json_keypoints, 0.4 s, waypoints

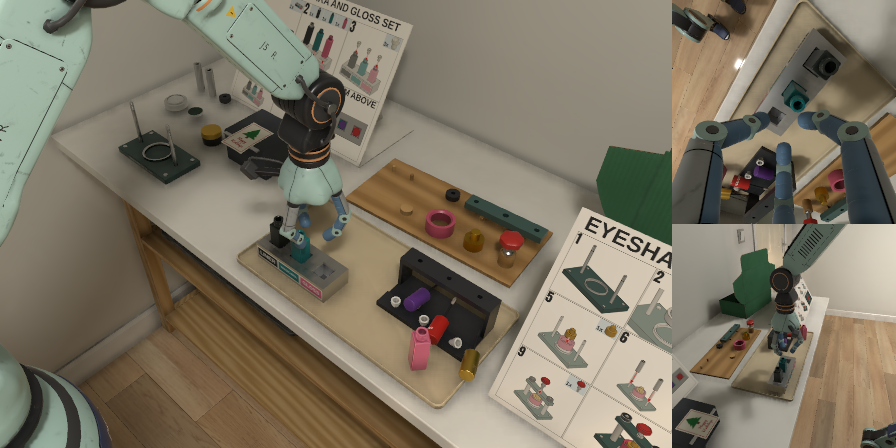R 470 26 114, 1 2 -100, 98 22 1, 35, tips 0 -26 146, 22 13 146, -22 13 147. Base. Camera 50 -519 766, 48 55 -68, 76 -65 0
{"arm": {"points": [468.8, 23.5, 233.5, 442.7, 20.2, 113.2, 496.7, 32.1, 113.9], "thumb": [0.0, -25.8, 146.5], "index": [22.1, 12.7, 146.5], "middle": [-22.3, 12.7, 146.6]}, "base": [0.0, 0.0, 0.000]}

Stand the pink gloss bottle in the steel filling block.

{"arm": {"points": [474.0, -80.2, 239.6, 450.9, -93.0, 119.4, 497.8, -64.4, 119.9], "thumb": [0.0, -25.1, 146.4], "index": [22.0, 12.4, 146.4], "middle": [-22.4, 12.9, 146.6]}}
